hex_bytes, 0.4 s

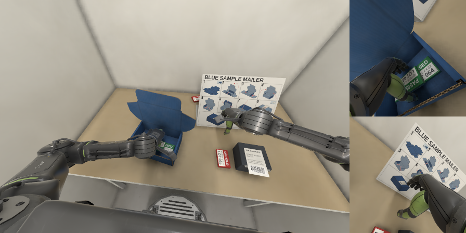R 245 456 350, 1 99 13, 11 -13 99, 79, tips 15 0 124, 21 94 125, 4 94 125, -12 94 122, -27 92 108. L -91 551 293, -20 98 9, -33 2 -94, 81, tips 14 2 124, 21 -94 126, 4 -94 125, -12 -92 122, -28 -95 107. Base. Head 7 49. Camera 583, 0 75 66, 100 0 0

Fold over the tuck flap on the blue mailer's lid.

8008008008008008002C98008008008008008008008008008008008008008008007D18047218008008002BB7FC7F180180180D7F7800800800800800800800800800800800800800800
